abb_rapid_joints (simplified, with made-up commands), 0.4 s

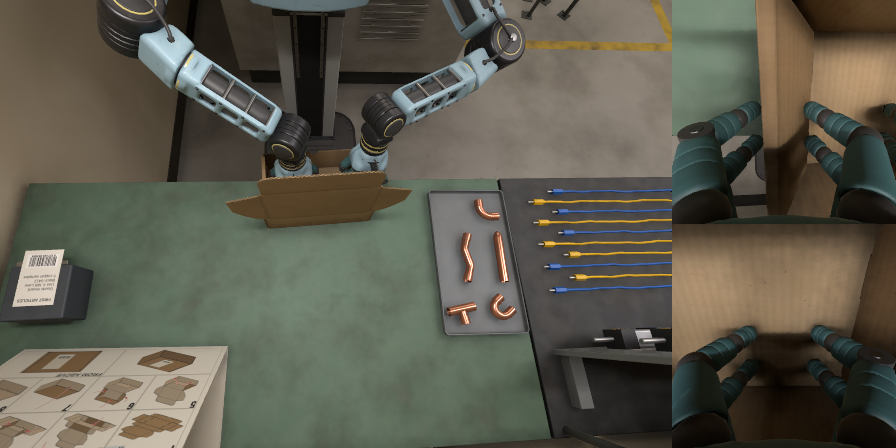R joints 95 15 -120 86 -82 62 -26, 471 -46 17, 0 0 -100, 6 -100 0, 48, tips 19 -32 131, 19 32 131, -19 31 131, -19 -34 131. L joints 58 40 -73 106 -121 82 -25, 472 116 35, 18 -9 -98, 4 -99 10, 37, tips 19 25 131, 19 -28 131, -19 -29 131, -19 29 131. Torso joints 719. Base. Camera 829 -11 795, -31 8 -95, 5 100 6
T_ROB_R: MoveAbsJ [95.2,15.2,-120.2,85.9,-82.3,61.5,-26.1], v10, fine, tool0;
T_ROB_R: g_MoveTo 48.0;
T_ROB_R: Set_thumb [18.6,-31.9,131.0];
T_ROB_R: Set_index [18.6,32.2,131.0];
T_ROB_R: Set_middle [-18.6,31.4,130.7];
T_ROB_R: Set_ring [-18.6,-34.0,130.9];
T_ROB_L: MoveAbsJ [57.8,40.3,-73.3,105.9,-120.9,82.0,-25.1], v10, fine, tool0;
T_ROB_L: g_MoveTo 36.9;
T_ROB_L: Set_thumb [18.7,24.8,131.0];
T_ROB_L: Set_index [18.6,-28.4,131.0];
T_ROB_L: Set_middle [-18.6,-28.6,130.8];
T_ROB_L: Set_ring [-18.6,28.8,130.7];
Set_torso [719.4];
Set_base [0.0,0.0,0.0];

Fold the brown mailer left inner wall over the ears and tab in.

T_ROB_R: MoveAbsJ [94.1,15.0,-120.6,85.0,-82.5,60.9,-26.5], v20, fine, tool0;
T_ROB_R: g_MoveTo 49.7;
T_ROB_R: Set_thumb [18.6,-33.9,131.2];
T_ROB_R: Set_index [18.6,32.1,131.9];
T_ROB_R: Set_middle [-18.6,32.0,131.8];
T_ROB_R: Set_ring [-18.6,-34.0,132.0];
T_ROB_L: MoveAbsJ [59.3,37.4,-75.5,103.2,-122.5,86.6,-23.8], v40, fine, tool0;
T_ROB_L: g_MoveTo 0.0;
T_ROB_L: Set_thumb [18.7,-7.4,114.6];
T_ROB_L: Set_index [18.6,20.7,103.1];
T_ROB_L: Set_middle [-18.6,20.0,103.4];
T_ROB_L: Set_ring [-18.6,-19.3,104.6];
Set_torso [718.6];
